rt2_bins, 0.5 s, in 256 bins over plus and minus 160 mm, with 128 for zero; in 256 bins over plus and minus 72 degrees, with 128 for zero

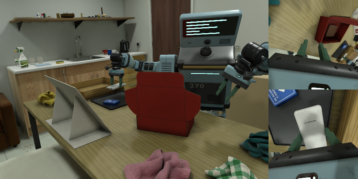R 191 -625 88, 13 -3 -99, -27 -96 -1, 71. L 613 97 181, -3 -50 -87, -7 -86 50, 35. Base. Camera 1561 56 475, -90 -35 -27, -35 93 -6

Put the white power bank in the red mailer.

0 136 137 153 128 128 128 104 128 128 128 128 128 128 173 128 128 128
